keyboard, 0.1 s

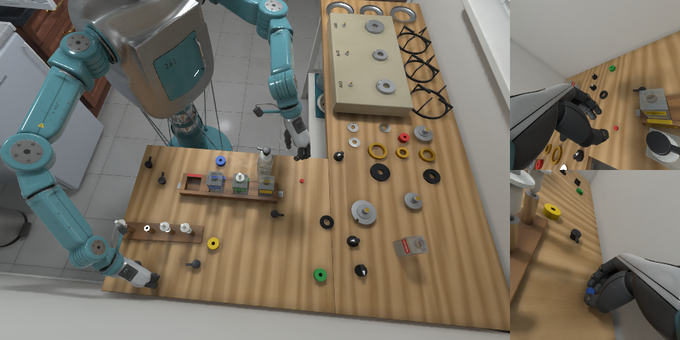R -335 878 37, 0 100 0, 82 0 -57, 11, tips 16 35 123, 23 62 124, 6 61 124. L 130 704 401, 0 100 0, -60 0 80, 30, tips 15 -24 124, 24 -69 126, 6 -70 126. Base. Camera 893, 1 90 43, 100 -1 0

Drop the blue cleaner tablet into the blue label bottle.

R> x1 thumb 0 -2 0
